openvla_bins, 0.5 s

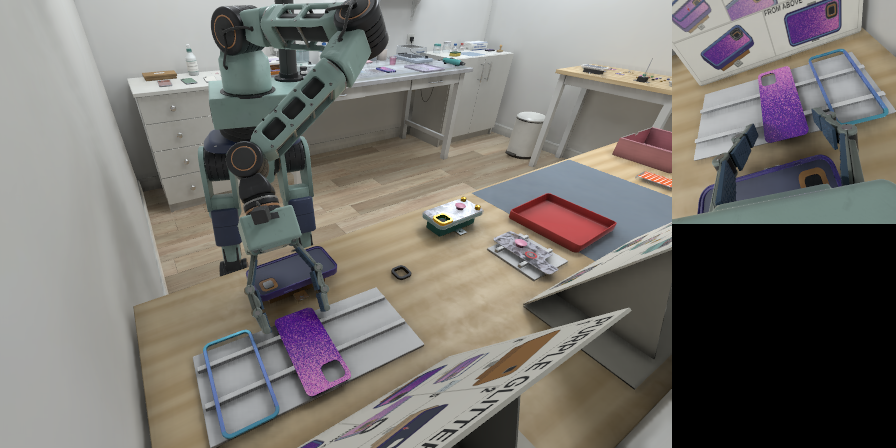R -71 154 600, 32 94 -12, -89 25 -38, 95. Camera 498, 1 -82 -57

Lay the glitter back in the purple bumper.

128 128 128 128 128 128 116
